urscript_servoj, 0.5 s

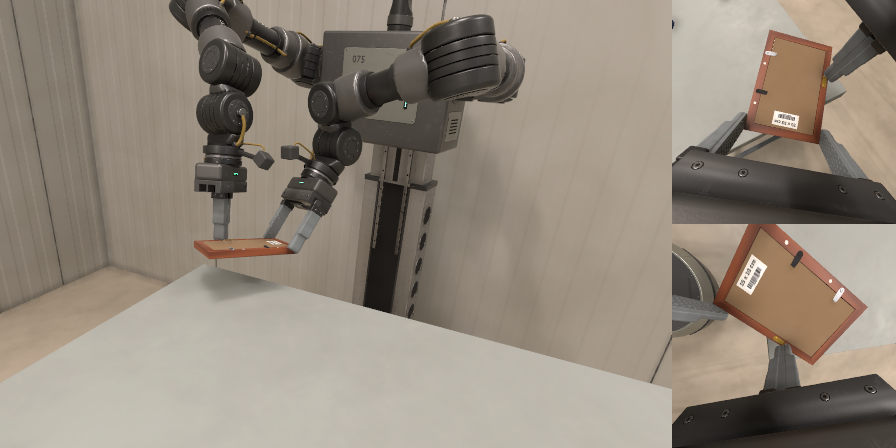R joints 106 6 -128 88 -45 7 -117, 598 -61 901, 19 13 -97, 91 34 23, 0. L joints 91 6 -109 111 -74 -44 165, 539 32 896, 61 -12 -78, -44 -88 -20, 99. Torso joints 729. Camera 1044 426 1161, -82 -46 -34, -51 85 8
servoj([1.8476, 0.0976, -2.2414, 1.5339, -0.7810, 0.1183, -2.0376]) # right
rq_move(255) # right
servoj([1.5921, 0.1081, -1.9066, 1.9452, -1.2926, -0.7681, 2.8750]) # left
rq_move(25) # left
set_torso([0.729])

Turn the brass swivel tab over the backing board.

servoj([1.8465, 0.0704, -2.2454, 1.4958, -0.7764, 0.1413, -2.3763]) # right
rq_move(254) # right
servoj([1.5902, 0.1100, -1.9079, 1.9487, -1.2898, -0.7767, 2.8752]) # left
rq_move(48) # left
set_torso([0.730])
